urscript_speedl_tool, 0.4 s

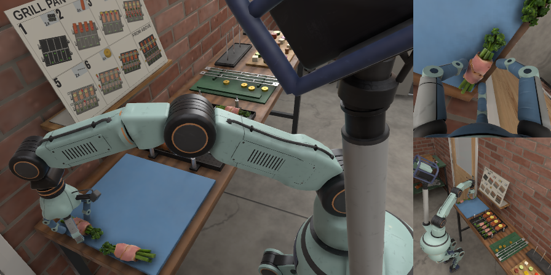R -413 656 487, 0 100 0, -46 0 -89, 58, tips 0 -37 146, 32 19 147, -32 19 147. Base. Camera 692, -6 62 78, 100 10 0

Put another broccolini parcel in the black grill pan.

speedl(in_tool([0.000, 0.000, 0.000, 0.00, 0.00, 0.00]), a=5)
rq_move(165)
set_thumb([0.000, 0.013, 0.000])
set_index([-0.008, -0.005, 0.002])
set_middle([0.008, -0.005, 0.003])
set_base([0.000, 0.000, 0.000])
